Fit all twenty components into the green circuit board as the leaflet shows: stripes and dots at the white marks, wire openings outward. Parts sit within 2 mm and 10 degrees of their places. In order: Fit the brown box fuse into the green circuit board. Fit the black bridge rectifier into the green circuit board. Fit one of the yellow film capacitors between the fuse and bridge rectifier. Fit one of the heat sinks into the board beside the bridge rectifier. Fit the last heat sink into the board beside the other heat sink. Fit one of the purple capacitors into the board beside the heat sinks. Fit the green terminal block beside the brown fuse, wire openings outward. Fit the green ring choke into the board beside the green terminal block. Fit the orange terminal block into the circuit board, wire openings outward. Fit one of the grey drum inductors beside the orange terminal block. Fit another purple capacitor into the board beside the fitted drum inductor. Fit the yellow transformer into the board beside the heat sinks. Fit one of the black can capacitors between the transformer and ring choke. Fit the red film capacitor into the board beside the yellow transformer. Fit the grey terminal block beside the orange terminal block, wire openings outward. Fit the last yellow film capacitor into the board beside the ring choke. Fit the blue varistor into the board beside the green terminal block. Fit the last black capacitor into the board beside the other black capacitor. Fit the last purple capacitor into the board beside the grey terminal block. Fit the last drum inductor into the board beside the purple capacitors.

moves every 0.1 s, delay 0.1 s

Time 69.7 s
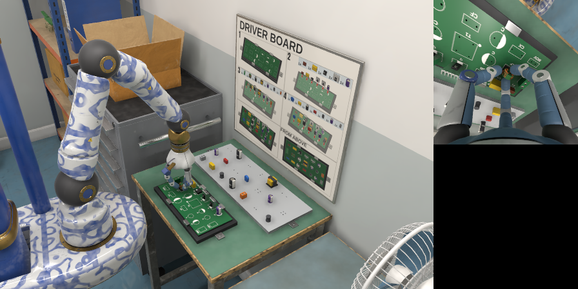C532 R468706514500600501444499583019t500483646i515509647m485509647e425583480

R527482497500481500500
R541488495500470500500t500497500
R547495494500462500500e523509505
R548499493500458499500e527511506
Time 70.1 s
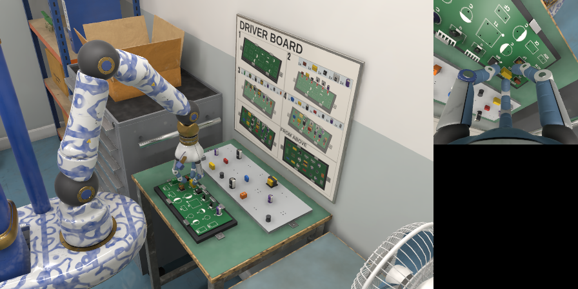C532 R478699513500600501425499566025t500480647i518510647m482510647e428583478

R548500494500455499500e529512503
R548500493501454499500e531513499
R548500494501455499500
R545502494500459498500
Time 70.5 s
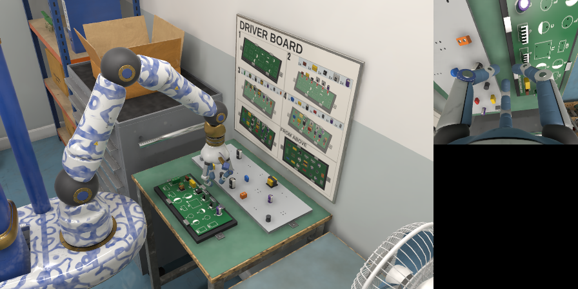C532 R498698510499600501400499508026t500479647i518511647m482511647e440588479

R540506495500465498500e536518480
R534509496501470499500e544523460
R527511496501479499500e537523460
R516514498501488498500e525519475
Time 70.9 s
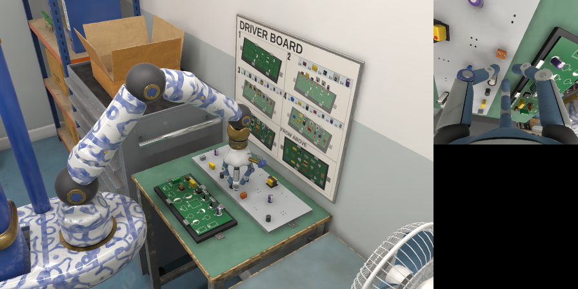C532 R515701508499600500410499456026t500479647i518511647m482511647e456597471

R506511501501495499500e512510489
R502505501501498499500e504503496
hold
R499500500
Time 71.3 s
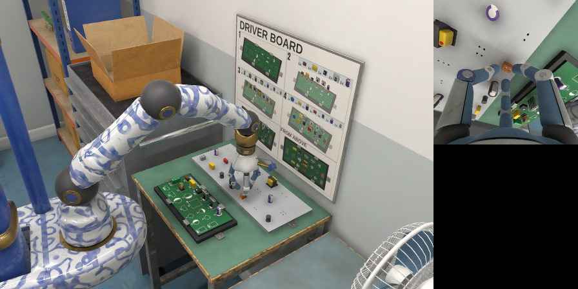C532 R520705507501600500416501446026t500479647i518511647m482511647e463602464

hold
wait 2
R499500499
hold
hold
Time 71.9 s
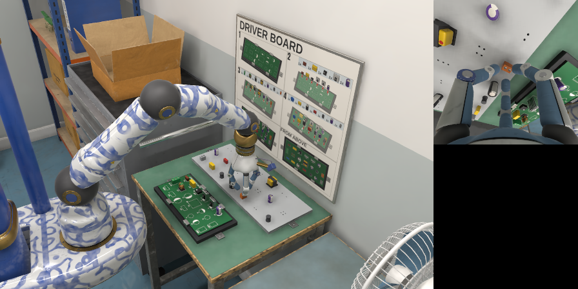C532 R519705507501600501416501446026t500479647i518511647m482511647e463602464

hold
R500505499500500501500
R501510498500501502500e507507497
R501511498e508508495
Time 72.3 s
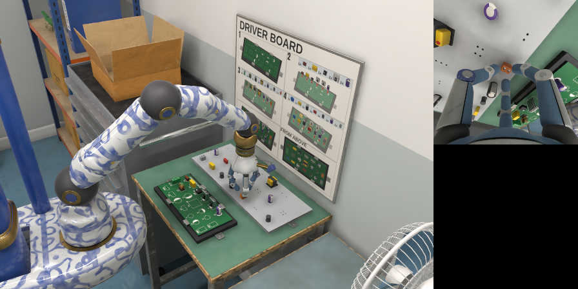C532 R519707507500600501416501446026t500479647i518511647m482511647e463602464

R500508499t500503500i498499500m503498500e506506495
R500504499t500505500i496497500m505497500
Rt500505500m505497500
R500500500t500505500i495497500m505497500
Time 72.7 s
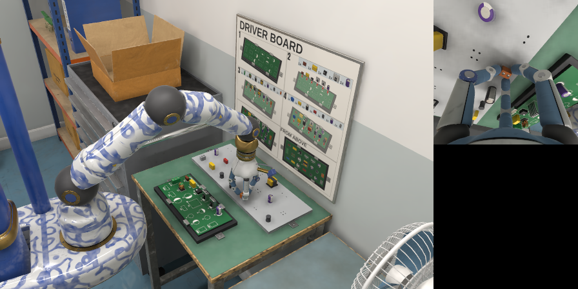C532 R520710506499600501416500446020t500483647i516509647m485509647e466605462

Rt500505500i495498500m505497500
Rt500500499i495498500m501499499
Rt500503498i496498498m506497497
Rt500504498i496498497m506497496
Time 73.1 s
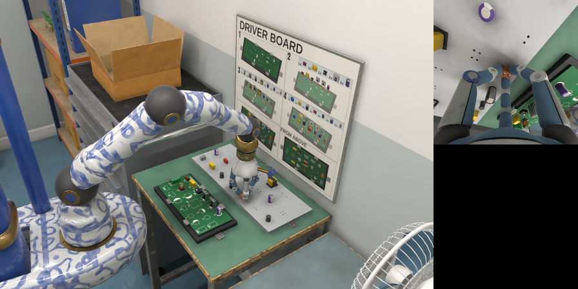C532 R520710506499600501416500446015t500484647i513508648m486507648e466605462

hold
R500496500
R500490500500501500500e498498495
R498484497500509500500e495495492
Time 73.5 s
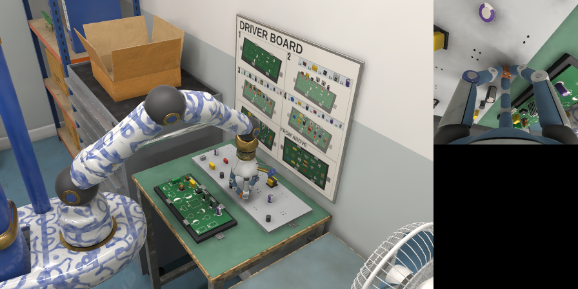C532 R520708506499600501416500446014t500486647i514507647m487507647e466605462

R496482494499519500500e490489494
R492482490499529500500t500502499i495498498m505498498
R490485487500536501500
R489489485500541500500
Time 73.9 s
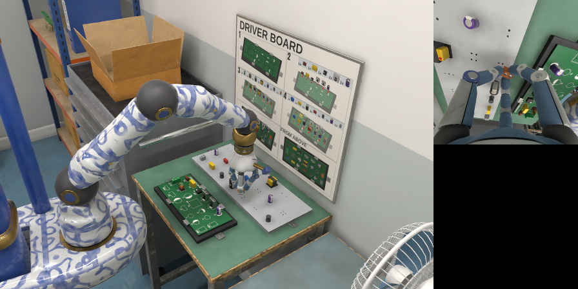C532 R517701503500600500403500476013t500487646i514507646m487507647e462600460

R488492484500544500500
R486495483499546501500
R486497482500547501500
R486499482500548501500
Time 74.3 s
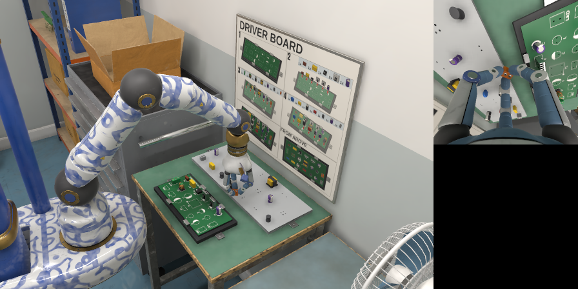C532 R512698496500600501409500541013t500486646i514507646m487507647e453593460

R486499482500550501500
R486500483500550501500
R486500482500550501500
R487500482500549500500
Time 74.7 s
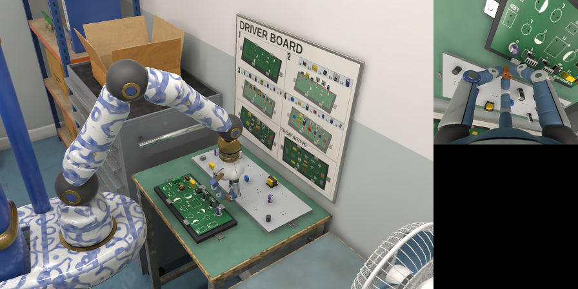C532 R506698489501600502460499592013t500486646i514507646m487507647e446588461

R487500482500548501500
R486500482500547501500i494499497m505499498
R486500482499546501500
R487501482499544501500
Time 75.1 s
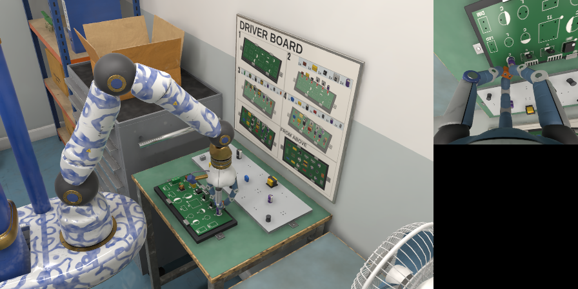C532 R500698481502600501529498596013t500487646i513507646m487507647e439585462

R488504483500541501500
R489509485500537501500
R490513488500531500500
R494514492500519500500
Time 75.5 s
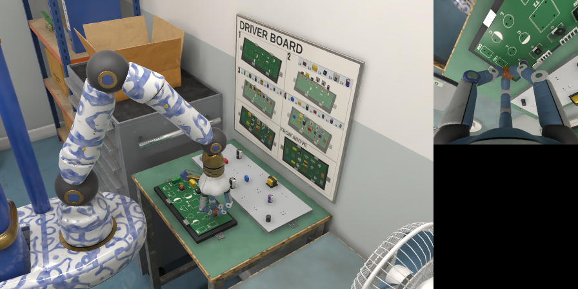C532 R495701474501600501577498564013t500487646i513507646m487507647e435583463

R497511497
R499507499
R500502500
R500500500500500500500
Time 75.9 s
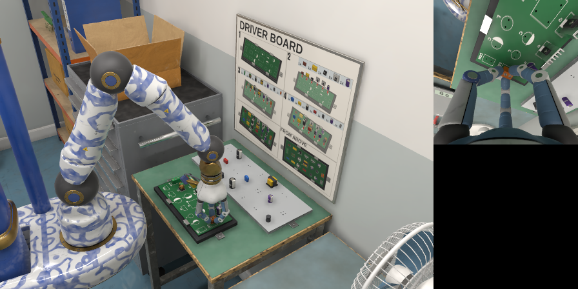C532 R493705473501600501584498555013t500487646i513507646m487507647e437584463

hold
hold
R501500498500501500500
R501501497500503500500
R500502498
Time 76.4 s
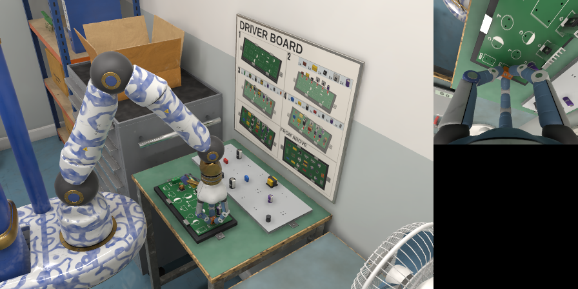C532 R494705472501600501584498554013t500487646i513507646m487507647e437584463

R499503500
R500504500
R500504500
hold
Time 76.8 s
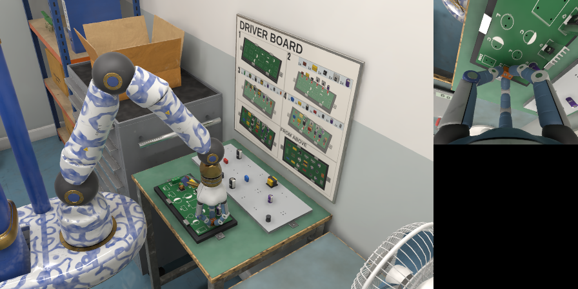C532 R494707472501600501585498552013t500487646i513507646m487507647e438584463

hold
hold
Rt500501500i498500499m503500499
Rt500500501i499500500m501500500
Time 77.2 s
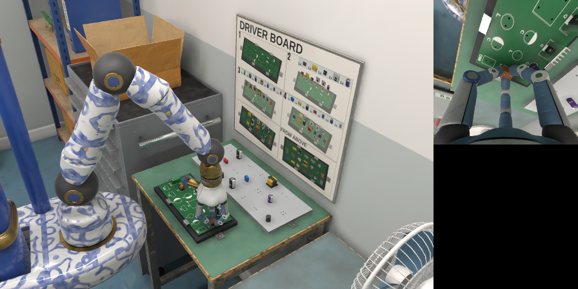C532 R493707472501600501585498552013t500487646i513507646m487507647e439585463

Rt500499500i501500500m499500500
Rt500498500i501501500m498501500
Rt500497500i502501500m498501500
Rt500497500i502502500m497502500
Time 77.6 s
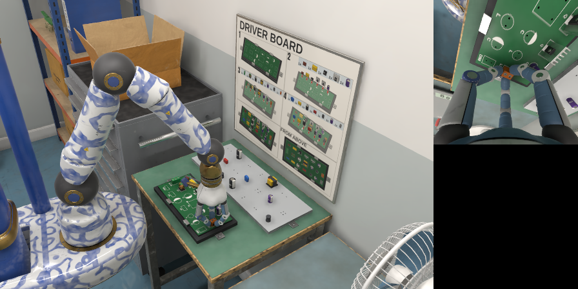C532 R493707472501600501585498552016t500485647i515508646m485508647e439585463

Rt500496500i503502500m497502500
Ri501501500
hold
Rt500499500
R500495500
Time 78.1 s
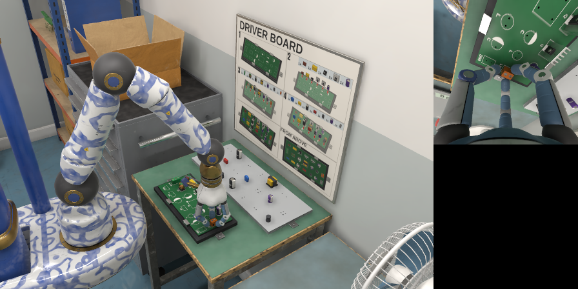C532 R493707472501600501585498552023t500481647i517510646m482510647e439585463

R501486500
R512483502500498500500
R530488505500494500500
R543495507500490500500
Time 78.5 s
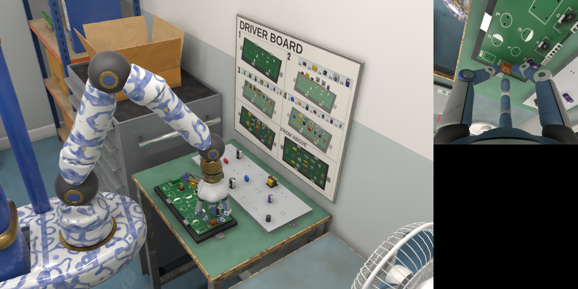C532 R495703472502600501585498553024t500480647i517510646m482510647e437584463

R547498508500488500500
R547499508500488499500
R548500508500487499500
R548500508500487499500
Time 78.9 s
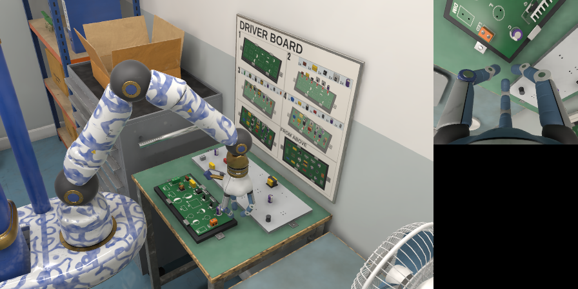C532 R514701475501600501575499566024t500480647i517510646m482510647e449590464

R547501509500488499500
R539505507500491498500
R526511504500494498500
R514511502500497499500
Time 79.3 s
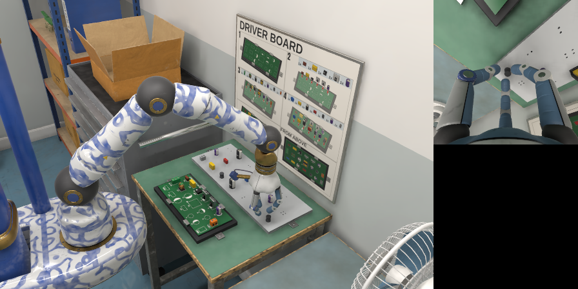C532 R533702478501600500563499578024t500480647i517510646m482510647e462601465

R505506501
hold
hold
hold
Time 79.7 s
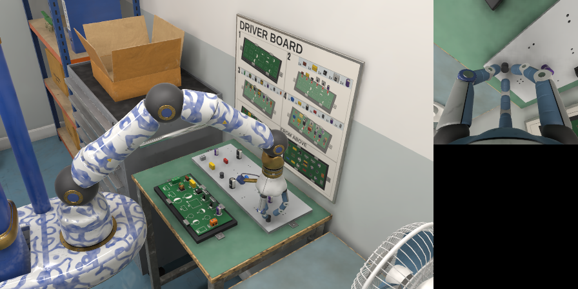C532 R537705479501600500561499580024t500480647i517510646m482510647e466604465

R499506500500500499500
R499511499
R499511499
R500508499t500503500i498499501m503499500
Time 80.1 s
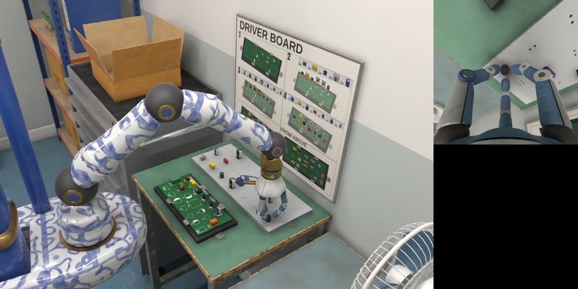C532 R537707479502600500561498580024t500480647i517510646m482510647e466605465

R499505500t500505500i496498501m505498500
Rt500505500i496498500m505497500
R500500500t500505500i494497500m505497500
Rt500505500i494497500m505497500
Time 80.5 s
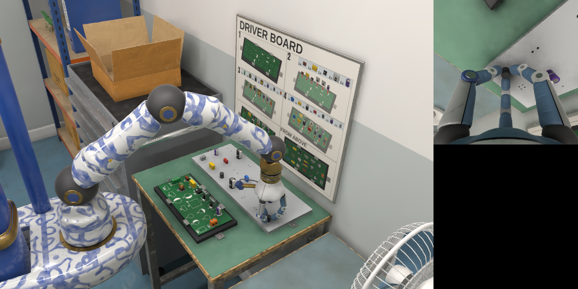C532 R536709479502600500561498580016t500485647i514508647m486508647e467606465

Rt500500499i497498499m501499499
Rt500504498i495497497m506497497
Ri495497496m506497496
R500499500i496498497
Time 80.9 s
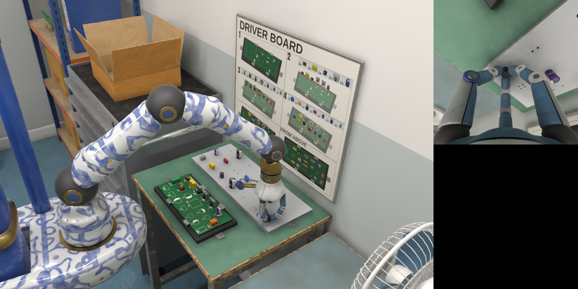C532 R537709479502600500561498580013t500485647i512507647m487507647e467606465

R500495500
R499490500
R492482500m505497498
R483475500
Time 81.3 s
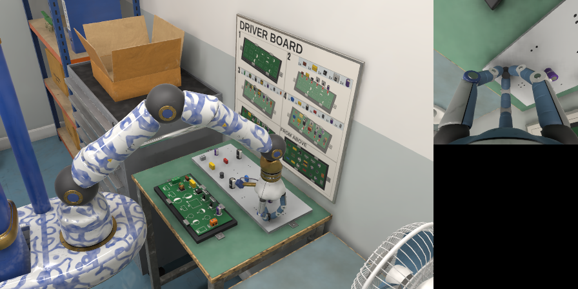C532 R536707479502600500561498580012t500486647i512507647m488507647e466605465

R467476500
R452482501
R443490502500500501500
R441496502
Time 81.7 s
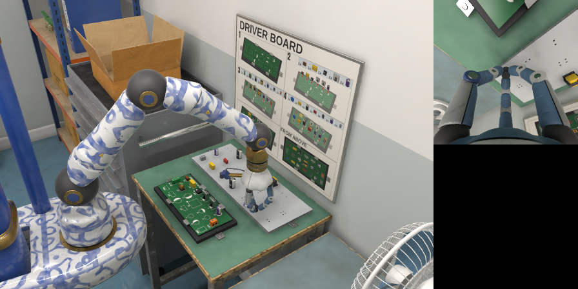C532 R523699479503600501561498580012t500486647i512507647m488507647e454594464

R441500502
R442502501500500502500
R452509501
R465515501
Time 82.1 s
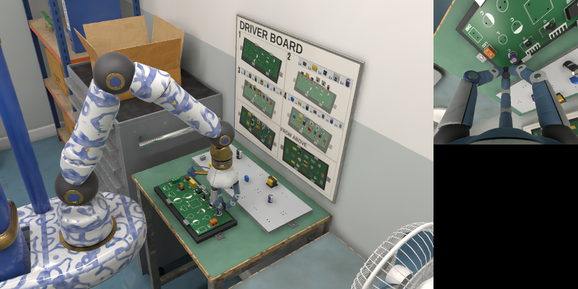C532 R499698480503600501561498579012t500486647i512507647m488507647e437584463

R481516501
R493512500
R499507499
hold
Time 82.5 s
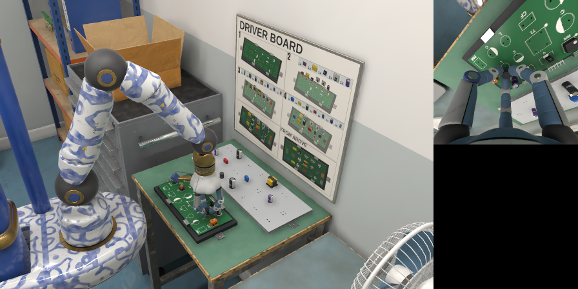C532 R489704480502600501561498579012t500486647i512507647m488507647e434583464

R500500500
Ri495498498m504496497
hold
R500501499
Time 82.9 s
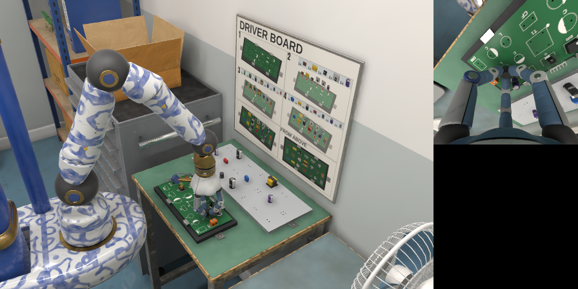C532 R489705480501600501561499579012t500486647i512507647m488507647e435583464

R500503499
R501504499
R500503499
R500503500
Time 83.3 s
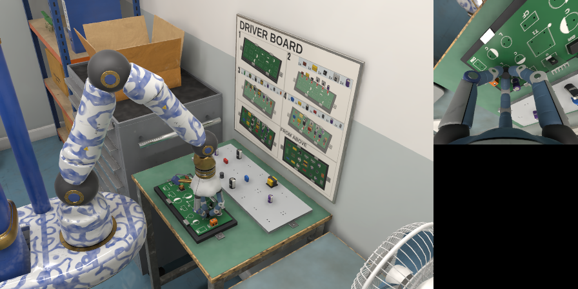C532 R489706480501600501561499579012t500486647i512507647m487507647e436583464

R500504500
R500503500
hold
hold
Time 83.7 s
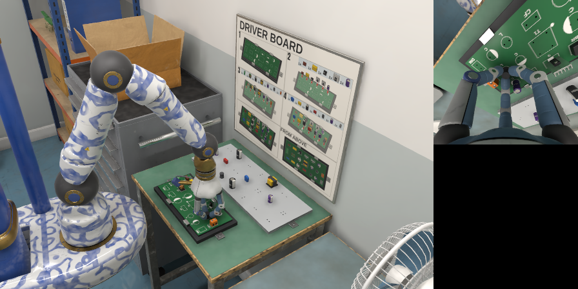C532 R489707480501600501561499579012t500486647i512507647m487507647e437584464

R500501500
Rt500503499i497498499m504498499
R500501500t500501500i499499500m501499500
Rt500499500i501500500m499500500
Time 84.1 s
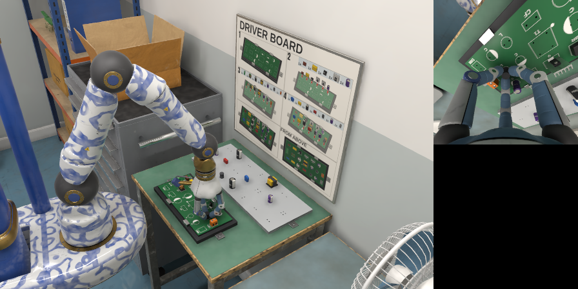C532 R489708480501600501561499579012t500486647i512507647m487507647e437584464

Rt500498500i501501500m499500500
Rt500498500i502501500m498501500
Rt500497500i502501500m498501500
Rt500497500i503502500m497502500
Rt500497500i502501500m499501500
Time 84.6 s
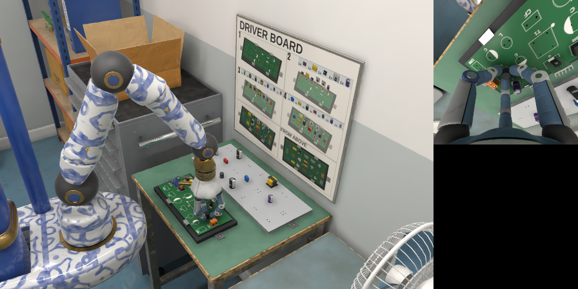C532 R489708480501600501561499579017t500484647i514509647m485508647e437584464

hold
hold
R500498500
R500490500
